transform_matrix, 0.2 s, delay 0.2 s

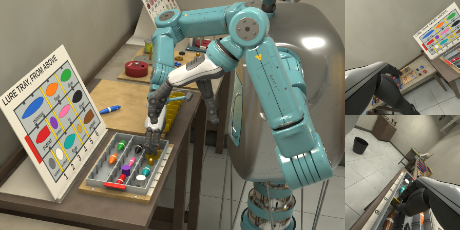R 373 17 41, 4 8 -100, 23 97 9, 1, tips 15 39 124, 21 55 125, 4 56 125. L 309 475 389, 0 0 -100, -100 0 0, 96, tips 15 12 123, 21 -106 124, 4 -106 125. Base. Camera 352 1483 900, -2 -89 -45, -100 -1 5
right matrix: -0.973 0.228 0.040 0.373 0.231 0.970 0.080 0.017 -0.020 0.087 -0.996 0.041; gripper: 0.001; thumb: 0.015 0.039 0.124; index: 0.021 0.055 0.125; middle: 0.004 0.056 0.125
left matrix: -0.002 -1.000 0.002 0.309 -1.000 0.002 -0.002 0.475 0.002 -0.002 -1.000 0.389; gripper: 0.096; thumb: 0.015 0.012 0.123; index: 0.021 -0.106 0.124; middle: 0.004 -0.106 0.125
base: 0.000 0.000 0.000

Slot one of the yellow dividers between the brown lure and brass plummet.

right matrix: -0.973 0.229 0.040 0.373 0.231 0.970 0.080 0.017 -0.020 0.087 -0.996 0.041; gripper: 0.011; thumb: 0.015 0.034 0.124; index: 0.021 0.059 0.125; middle: 0.004 0.060 0.125
